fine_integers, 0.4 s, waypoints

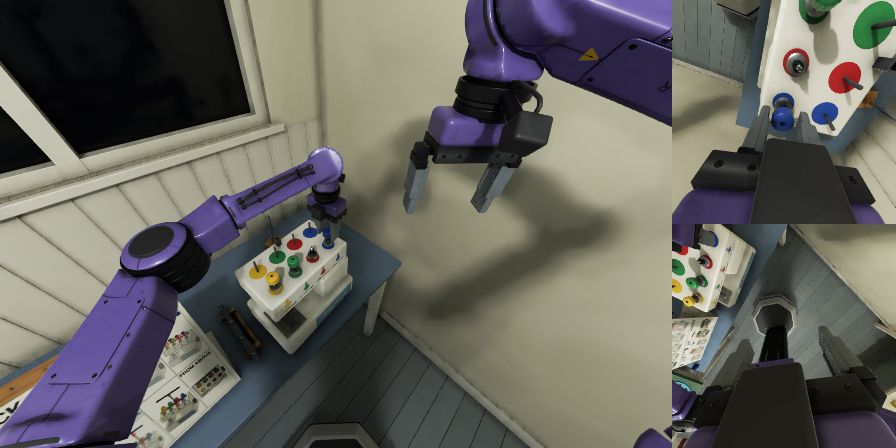R 389 -170 1267, 0 0 -100, 0 -100 0, 94. L 590 9 1009, 0 0 -100, 60 80 0, 40. Base. Camera 133 -2 1467, 73 -2 -68, -3 -100 0
38925,-16954,126726,-31405,-16,-14,9400,58976,871,100920,-9909,-29788,-5,3964,0,0,0

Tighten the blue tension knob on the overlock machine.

38902,-16966,126725,-31402,-13,-22,9400,58928,861,100964,6246,-30769,25,3964,1,-3,-2
